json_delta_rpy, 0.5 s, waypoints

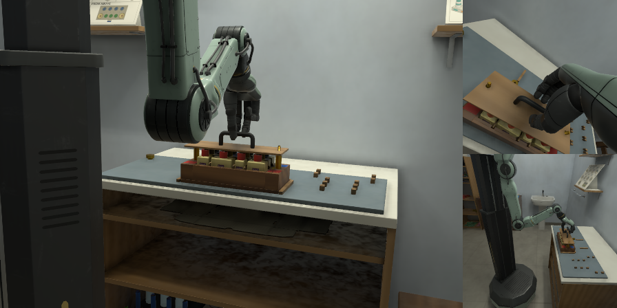R 454 323 153, 0 2 -100, 82 58 1, 36, tips 19 28 149, 31 84 150, 8 84 150, -13 48 80. Base. Camera -251 -663 327, 56 80 -19, 82 -57 3

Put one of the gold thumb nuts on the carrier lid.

{"arm": {"position": {"x": 9.9, "y": 27.9, "z": 25.5}, "rotation": {"roll": 0.0, "pitch": -0.2, "yaw": 15.2}, "grip": 0.31, "thumb": {"thumb_x": 0.2, "thumb_y": 0.4, "thumb_z": 0.0}, "index": {"index_x": 0.0, "index_y": -0.8, "index_z": 0.0}, "middle": {"middle_x": 0.0, "middle_y": -0.4, "middle_z": 0.0}, "ring": {"ring_x": 0.0, "ring_y": 0.0, "ring_z": 0.1}}}
